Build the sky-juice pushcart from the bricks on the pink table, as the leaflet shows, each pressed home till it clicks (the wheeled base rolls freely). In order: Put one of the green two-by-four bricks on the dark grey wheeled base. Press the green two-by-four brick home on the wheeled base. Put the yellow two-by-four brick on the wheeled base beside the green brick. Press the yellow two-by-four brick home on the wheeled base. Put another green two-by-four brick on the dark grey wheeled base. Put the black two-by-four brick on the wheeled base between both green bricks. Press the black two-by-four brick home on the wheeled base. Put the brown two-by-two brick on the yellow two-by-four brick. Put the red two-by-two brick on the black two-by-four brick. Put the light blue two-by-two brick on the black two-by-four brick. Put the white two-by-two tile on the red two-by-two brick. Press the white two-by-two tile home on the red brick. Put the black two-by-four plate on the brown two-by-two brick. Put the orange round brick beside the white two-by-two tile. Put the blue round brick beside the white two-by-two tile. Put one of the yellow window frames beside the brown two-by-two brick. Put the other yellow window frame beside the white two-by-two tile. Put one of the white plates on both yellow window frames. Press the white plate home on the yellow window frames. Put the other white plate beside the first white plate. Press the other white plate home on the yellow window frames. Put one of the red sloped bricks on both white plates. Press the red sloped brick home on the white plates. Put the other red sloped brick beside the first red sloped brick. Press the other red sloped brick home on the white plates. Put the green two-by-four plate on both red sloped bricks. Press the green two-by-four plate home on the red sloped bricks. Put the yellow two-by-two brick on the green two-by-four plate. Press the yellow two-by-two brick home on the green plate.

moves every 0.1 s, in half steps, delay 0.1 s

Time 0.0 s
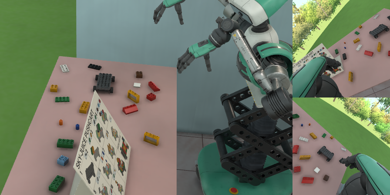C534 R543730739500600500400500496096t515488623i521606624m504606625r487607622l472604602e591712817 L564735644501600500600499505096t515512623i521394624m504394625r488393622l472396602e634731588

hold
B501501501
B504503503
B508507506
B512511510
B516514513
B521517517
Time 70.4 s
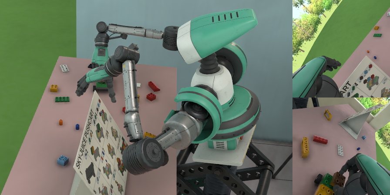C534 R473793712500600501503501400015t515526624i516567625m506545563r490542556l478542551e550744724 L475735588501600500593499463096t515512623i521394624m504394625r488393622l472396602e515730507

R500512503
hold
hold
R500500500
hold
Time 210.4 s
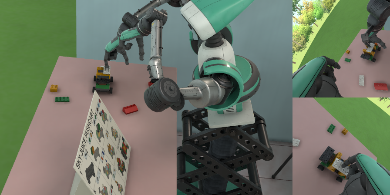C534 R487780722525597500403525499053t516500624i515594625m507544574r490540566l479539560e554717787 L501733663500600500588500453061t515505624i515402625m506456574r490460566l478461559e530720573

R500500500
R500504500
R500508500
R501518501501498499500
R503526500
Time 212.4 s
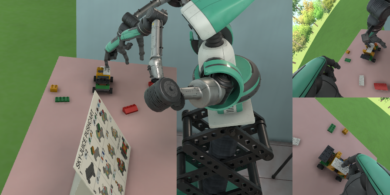C534 R487780722526597501403526497053t515500624i516594626m507544574r490540566l479539560e554717787 L501733663500600500588500453061t515505624i515402625m506456574r490460566l478461559e530720573

hold
hold
R501492499t500504499i500497499
R500486500
R499482499500498500500i500497498
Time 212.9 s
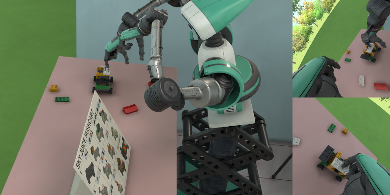C534 R487780722526597500403526497050t515503624i515591625m507544574r490540566l479539560e554717787 L501733663500600500588500453061t515505624i515402625m506456574r490460566l478461559e530720573

R499486493500494500500
R498492483500482503500
R497496470498470504500
R497502464498462504500t499500500
R496506463498460504500t500499500
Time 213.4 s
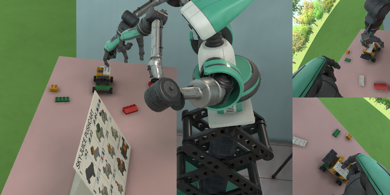C534 R487777718524597504404524483047t515504623i515589624m507544574r490540566l479539560e553716786 L501733663500600500588500453061t515505624i515402625m506456574r490460566l478461559e530720573

R495510464500460506500
R497512464498462504500t501500500e484500488
R496510463497462506500
R496510463496462504500
R496514463496460504500
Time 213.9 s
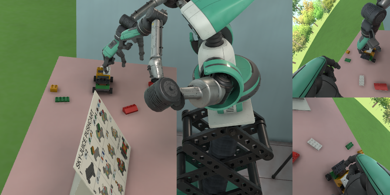C534 R485780709517598510415520452047t515504623i515589624m507544574r490540566l479539560e549717784 L501733663500600500588500453061t515505624i515402625m506456574r490460566l478461559e530719573

R496514463496460504500
R497514464496462504500
R497514464496462504500
R496514463496462504500
R496516463496460504500e476510479
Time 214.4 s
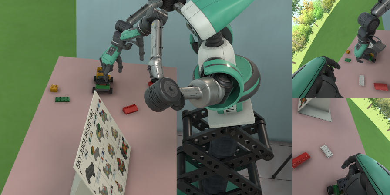C534 R484783700510599512436516425047t516504623i515589624m507544574r490540566l479539560e544721781 L501733663500600500588500453061t515505624i515402625m506456574r490460566l478461559e530720573

R496516463494460503500
R496516463494462503500
R496518463494462503500
R495516464494462503500
R495516464496460501500
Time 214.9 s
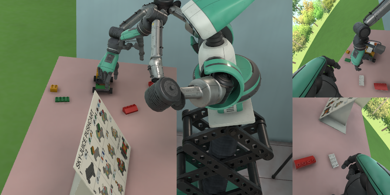C534 R482788691504599510464511407047t516504623i515589624m507544574r490540566l479539560e538725775 L501733663500600500588500453061t515505624i515402625m506456574r490460566l478461559e530719573

R495516464496460501500
R497516464496460501500
R497518464493462501500e473524468
R496518466494462500500
R495520464494462500500
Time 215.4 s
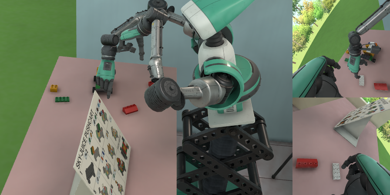C534 R481792681500600507498507400047t516504623i515589624m507544574r490540566l479539560e531732768 L501734663500600500588500453061t515505624i515402625m506456574r490460566l478461559e530719573

R495518464494460500500
R496522466494460500500
R494522467494460500500
R494526467496462498500
R496530471496468498500e483520448
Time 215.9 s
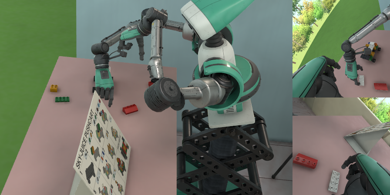C534 R480797673500600502532502405047t516504623i515589624m507544574r490540566l479539560e524740756 L501733663500600500588500453061t515505624i515402625m506456574r490460566l478461559e530720573

R497530476497474500500
R498528486497482500500
R500524492500490500500
R500516497500496500500
R501510499
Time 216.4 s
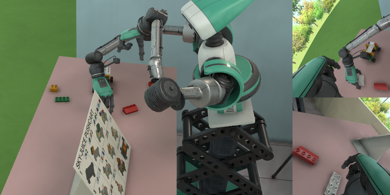C534 R479804668500600500548500412047t516504623i515589624m507544574r490540566l479539560e521745746 L501733663500600500588500453061t515505624i515402625m506456574r490460566l478461559e530719573

R500504500
hold
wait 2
R497510506500502500500
R492520510500504500500
R494528511
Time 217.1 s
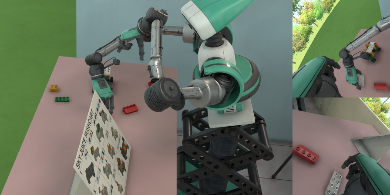C534 R478807669500600500547500412047t516504623i515589624m507544574r490540566l479539560e521746746 L501733663500600500588500453061t515505624i515402625m506456574r490460566l478461559e530719573

R497526506
R500522500
R501516499
Rt498500500
R500512500500500500500
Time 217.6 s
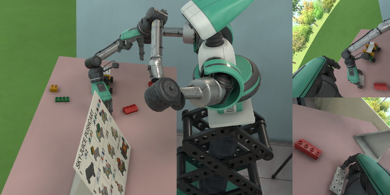C534 R478811669500600500546500411047t516504623i515589624m507544574r490540566l479539560e521748746 L501733663500600500588500453061t515505624i515402625m506456574r490460566l478461559e530719573

Rt497501500
Ri500501501
hold
R500516500t499504496i500495493
R500520500t501505493
R501522501i500496492
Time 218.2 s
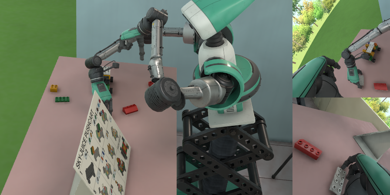C534 R478811670500600500546500411046t515504623i515587623m507544574r490540566l479539560e521748746 L501733663500600500588500453061t515505624i515402625m506456574r490460566l478461559e530719573

Rt501507491i500497492
R504512499t501507491i501496492
Rt501505497i500499501
Rt499504503i500496504m500500499r500500499l500500499
Ri500494504m500500497r500500497l501500497
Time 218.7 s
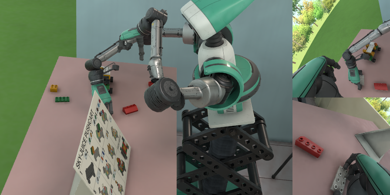C534 R478814670500600500546501411037t516511611i515583611m507544574r490540566l479539560e522749746 L501734663500600500588500453061t515505624i515402625m506456574r490460566l478461559e530720573

R500502500i501494501
R500498500m500500497r500500497l501500497
R500488500t500505500m500500497r500501498l500501498
R500474500e498482504
R500472500t501505499i500497499m500500497r500501498l500501499e498480504
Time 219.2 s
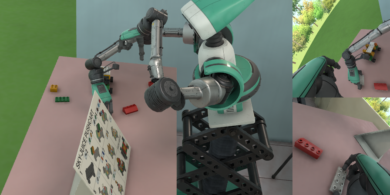C534 R478812669500600500546500411036t515511615i516580615m507544570r490540562l479539556e522749746 L501734663500600500588500453061t515505624i515402625m506456574r490460566l478461559e530720573

Ri500497499l500501498
R501496501t500505499i500495499m500500497r500501498
Rt500506499r500501498l500501498
Rt500507499i501493499m500501497r500501498l500501498
R500498500r500501498
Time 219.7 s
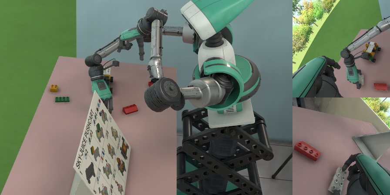C534 R478808670500600500546500411034t515513614i515580615m507544566r490542559l478541553e521746747 L501733663500600500588500453061t515505624i515402625m506456574r490460566l478461559e530720573

R500488500i501493498m500501498r499501498l500500498
R500474503l500500499
R500456508500502500500
R498440515500504500500
R494422532500508500500e508460533
